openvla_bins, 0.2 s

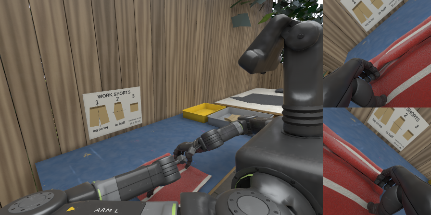R 98 270 785, -13 90 41, -67 -38 64, 45, tips 15 17 124, 21 78 125, 4 78 125, -13 77 122, -27 80 109. L -69 318 625, -12 90 41, 67 38 -64, 45, tips 15 -17 124, 21 -77 125, 4 -77 125, -13 -78 121, -28 -80 109. Base. Camera 491, -3 -97 -26

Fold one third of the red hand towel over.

128 127 128 124 130 123 149 128 128 128 128 128 128 128 128 128 128 128 128 128 128 128 128 129 128 123 129 124 145 128 128 128 128 128 128 128 128 128 128 128 128 128 128 128 128 128 128
